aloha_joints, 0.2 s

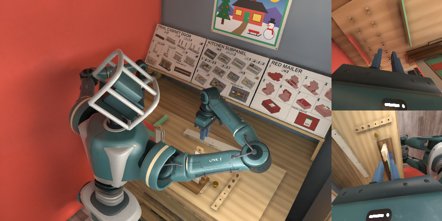R joints 133 57 -102 124 122 -98 -24, 323 -216 365, 0 -1 -100, -100 0 0, 18. L joints 93 54 -92 82 92 -91 -6, 523 349 213, 0 0 -100, -55 -83 0, 26. Torso joints 429. Base. Camera -462 -621 1154, 62 49 -61, 64 -77 3
[1.624, 0.949, -1.598, 1.424, 1.603, -1.589, -0.111, 0.23, 2.313, 1.003, -1.784, 2.170, 2.125, -1.702, -0.413, 0.16, 0.429, 0.000, 0.000, 0.000]

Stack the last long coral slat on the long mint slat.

[1.573, 0.956, -1.624, 1.291, 1.582, -1.519, -0.094, 0.23, 2.310, 1.004, -1.786, 2.172, 2.121, -1.699, -0.412, 0.16, 0.431, 0.000, 0.000, 0.000]
